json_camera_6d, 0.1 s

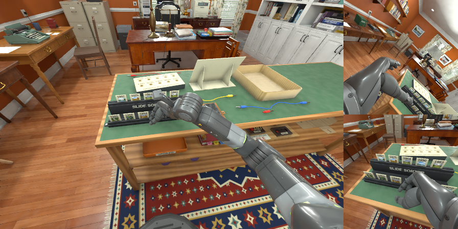R -88 24 552, -61 63 48, -11 -67 73, 5, tips 15 32 124, 16 60 125, 6 44 74, -10 40 66, -21 39 60. L -416 7 185, 53 -42 73, 84 40 -38, 96, tips 15 12 123, 21 -106 124, 4 -106 125, -13 -107 122, -28 -104 102. Base. Head -10 37. Camera 481, 2 -71 -70
{"right": {"position": [-0.088, 0.024, 0.552], "rotation": [-0.782, -0.392, -0.484, -0.114, -0.673, 0.730], "gripper": 0.005, "thumb": [0.015, 0.032, 0.124], "index": [0.016, 0.060, 0.125], "middle": [0.006, 0.044, 0.074], "ring": [-0.010, 0.040, 0.066], "little": [-0.021, 0.039, 0.060]}, "left": {"position": [-0.416, 0.007, 0.185], "rotation": [0.133, -0.813, -0.567, 0.836, 0.400, -0.377], "gripper": 0.096, "thumb": [0.015, 0.012, 0.123], "index": [0.021, -0.106, 0.124], "middle": [0.004, -0.106, 0.125], "ring": [-0.013, -0.107, 0.122], "little": [-0.028, -0.104, 0.102]}, "base": [0.000, 0.000, 0.000], "head": [-0.180, 0.654]}

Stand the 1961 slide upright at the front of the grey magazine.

{"right": {"position": [-0.070, -0.017, 0.579], "rotation": [-0.785, -0.413, -0.463, -0.070, -0.683, 0.727], "gripper": 0.006, "thumb": [0.015, 0.032, 0.124], "index": [0.015, 0.061, 0.125], "middle": [0.006, 0.044, 0.074], "ring": [-0.010, 0.040, 0.067], "little": [-0.021, 0.039, 0.060]}, "left": {"position": [-0.417, 0.007, 0.185], "rotation": [0.133, -0.813, -0.567, 0.836, 0.399, -0.376], "gripper": 0.096, "thumb": [0.015, 0.012, 0.123], "index": [0.021, -0.106, 0.124], "middle": [0.004, -0.106, 0.125], "ring": [-0.013, -0.107, 0.122], "little": [-0.028, -0.104, 0.102]}, "base": [0.000, 0.000, 0.000], "head": [-0.179, 0.654]}
